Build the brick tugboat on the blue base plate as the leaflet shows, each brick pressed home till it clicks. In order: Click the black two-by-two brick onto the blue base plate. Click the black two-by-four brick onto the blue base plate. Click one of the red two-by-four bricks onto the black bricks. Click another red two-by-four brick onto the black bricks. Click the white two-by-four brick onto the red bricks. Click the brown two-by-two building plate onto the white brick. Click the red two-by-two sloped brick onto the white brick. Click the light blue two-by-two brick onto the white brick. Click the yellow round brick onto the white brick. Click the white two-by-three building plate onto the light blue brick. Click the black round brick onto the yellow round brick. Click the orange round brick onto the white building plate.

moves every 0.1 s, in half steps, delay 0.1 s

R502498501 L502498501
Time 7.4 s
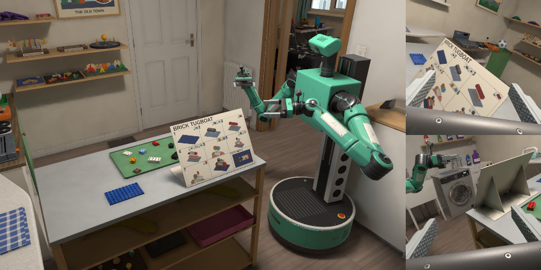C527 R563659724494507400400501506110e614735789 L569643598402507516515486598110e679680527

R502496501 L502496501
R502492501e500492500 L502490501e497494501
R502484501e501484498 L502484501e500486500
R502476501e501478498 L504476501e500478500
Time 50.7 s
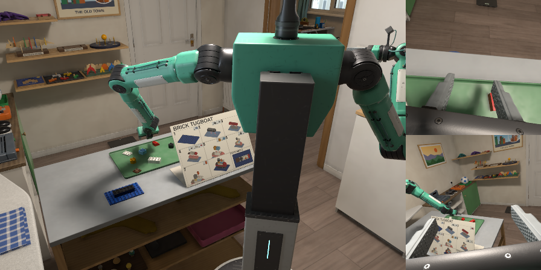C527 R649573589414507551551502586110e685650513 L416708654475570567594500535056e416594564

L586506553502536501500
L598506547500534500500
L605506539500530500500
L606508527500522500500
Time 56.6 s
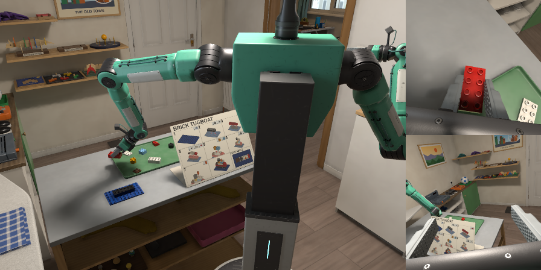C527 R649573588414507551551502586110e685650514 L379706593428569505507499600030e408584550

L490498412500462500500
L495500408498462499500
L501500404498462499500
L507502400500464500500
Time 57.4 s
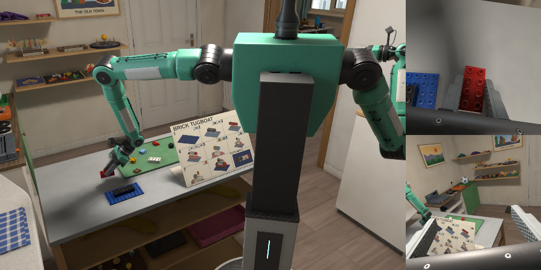C527 R649573588414507551551502586110e685650514 L382707551435569468455499589030e406579545

L559510411500486500500
L554508433498492499500
L544506455
L524504477500500500500
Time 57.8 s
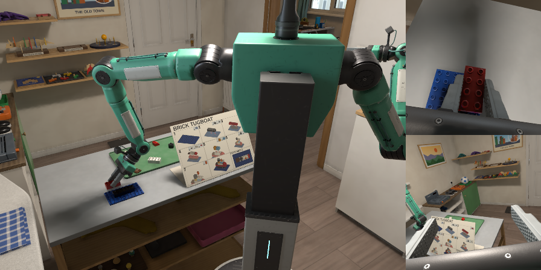C527 R649573588414507551551502586110e685650514 L393709536438569463449500586030e406581545

L507500492
hold
hold
L505504493
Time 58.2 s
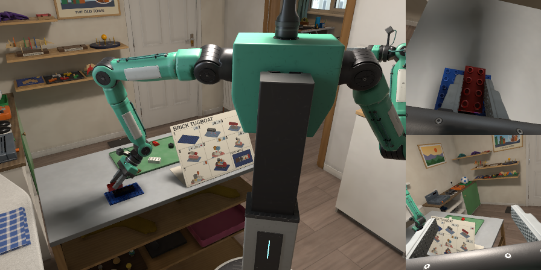C527 R649573589414507551551502586110e685650514 L394709535438569463449500586030e407581545

L510510487498500499500
L508514490
L503512497
L501508498
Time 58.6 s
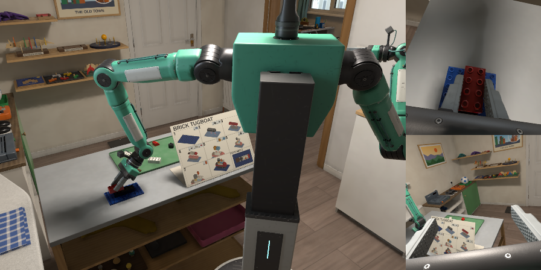C527 R649573588414507551551502586110e685650514 L395712534438569463449501586030e407584545

L501506498
L503504497
L503504497
hold
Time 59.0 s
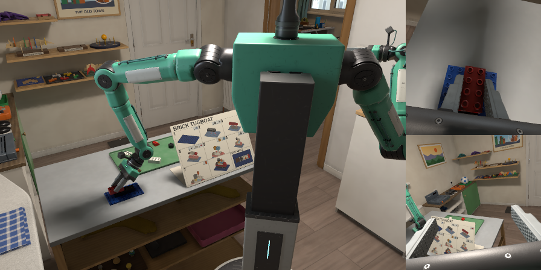C527 R650574588414507551551502586110e685650514 L395713534438569462449501586030e407585546

L501504498
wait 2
L501500498
L501496498
L501494496
hold
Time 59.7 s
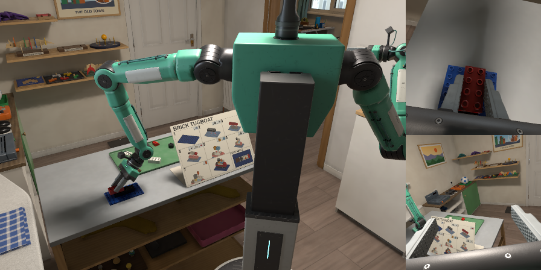C527 R649574588414507551551502586110e685650514 L395713534438569463449501586030e407585545

L503500497
L501502498
L501504498
L501504498
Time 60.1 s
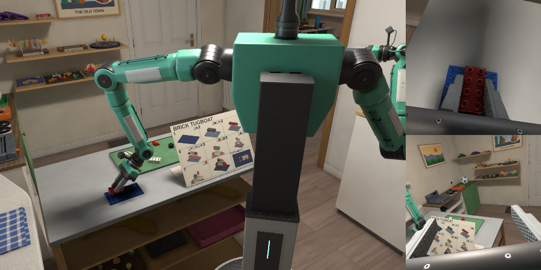C527 R649573588414507551551502586110e685650514 L395713533438569463449501586030e407585546

hold
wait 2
L503500499
L503496499
L501494498
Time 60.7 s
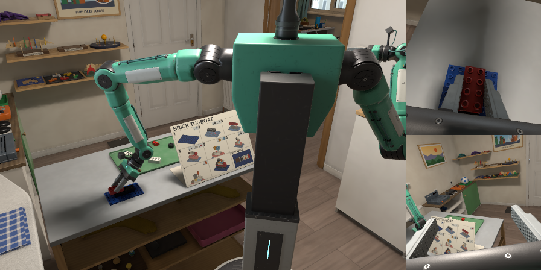C527 R649574589414507551551502586110e685650514 L396713533438569463449501586030e407585546

hold
L501498498
L501502498
L501504498
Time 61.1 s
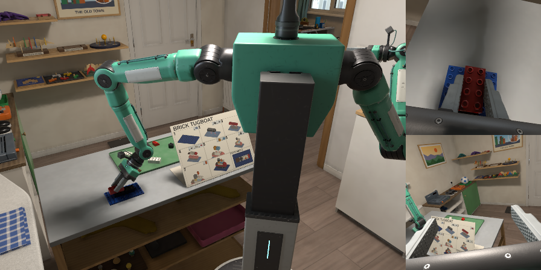C527 R649573588414507551551502586110e685650514 L395713533438569463449501586030e407585546

L501504498
hold
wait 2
L501510498
L501518498501500498500e505512510
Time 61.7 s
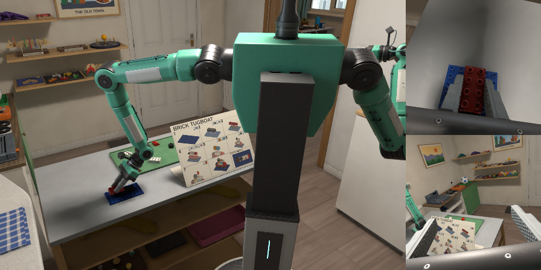C527 R650574588414507551551502586110e685650514 L395713533438569463449501586030e407586546

L501522498503500497500e506514513
L501524498504500495500
L501526498
hold
